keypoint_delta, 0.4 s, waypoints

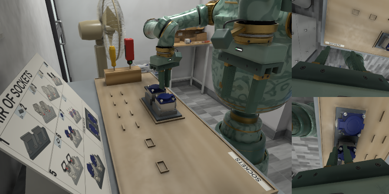R 69 294 698, 0 100 -1, -80 0 -60, 17. L 191 185 357, 0 100 1, -31 -1 95, 62. Base. Camera 1236, -1 44 90, 100 2 0

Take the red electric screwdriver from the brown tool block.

R489352523497501505502501499 L500500500
